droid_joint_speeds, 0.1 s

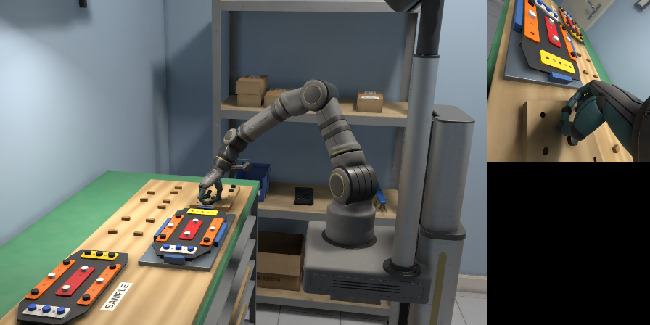R joints 56 30 31 103 30 44 -94, 482 -120 26, 0 0 -100, 71 70 0, 5, tips 14 26 90, 15 50 91, 6 37 60. Torso joints 496. Base. Camera 155 1283 608, 15 -94 -30, -99 -16 1

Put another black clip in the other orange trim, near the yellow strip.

[0.02, -0.34, 0.04, -0.04, 0.02, 0.30, 0.21, 1.00, 0.002, 0.013, -0.005, 0.001, -0.011, -0.003, 0.000, 0.000, 0.000, 0.000, 0.000, 0.000, 0.00]
